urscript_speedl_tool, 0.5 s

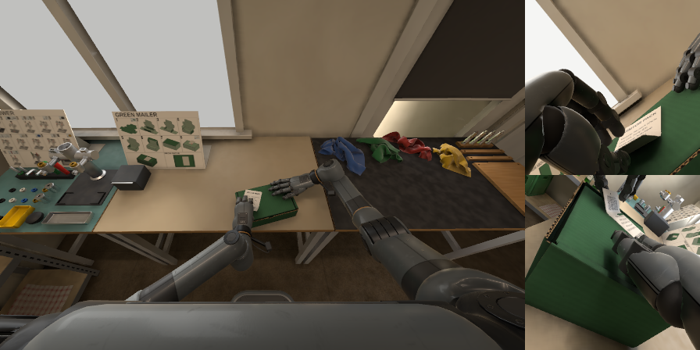R 134 708 430, -25 97 0, -97 -25 -6, 28, tips 58 103 74, 33 142 97, 6 154 101, -22 144 96. L -57 644 337, -3 78 63, 2 63 -78, 14, tips 16 -31 123, 25 -62 124, 6 -62 125, -14 -62 121. Base. Head 0 52. Camera 1548, 0 79 62, 100 0 0

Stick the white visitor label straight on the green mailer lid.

speedl(in_tool([0.000, 0.000, 0.000, 0.00, 0.00, 0.00]), a=5) # right
rq_move(188) # right
set_thumb([0.000, 0.000, 0.000]) # right
set_index([0.000, -0.002, 0.002]) # right
set_middle([0.000, 0.000, 0.003]) # right
set_ring([0.000, -0.002, 0.002]) # right
speedl(in_tool([0.000, 0.007, 0.009, 0.00, 0.00, 0.00]), a=5) # left
rq_move(220) # left
set_thumb([0.002, -0.002, 0.002]) # left
set_index([0.000, 0.000, 0.000]) # left
set_middle([0.000, 0.000, 0.000]) # left
set_ring([0.000, 0.000, 0.000]) # left
set_base([0.000, 0.000, 0.000])
set_head([0.00, 0.00])
